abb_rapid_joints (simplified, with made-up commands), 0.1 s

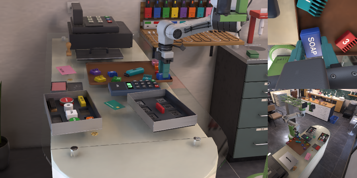R joints 128 82 -112 138 68 -81 4, 472 -330 1036, 1 0 -100, 17 -99 0, 37. Torso joints 586. Base. Camera 963 1312 1660, -19 -90 -38, -98 19 3
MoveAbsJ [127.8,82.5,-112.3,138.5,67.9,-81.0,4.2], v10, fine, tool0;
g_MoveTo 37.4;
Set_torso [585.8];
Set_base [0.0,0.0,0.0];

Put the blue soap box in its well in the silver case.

MoveAbsJ [126.8,84.8,-108.1,140.8,72.4,-82.5,4.7], v200, fine, tool0;
g_MoveTo 32.5;
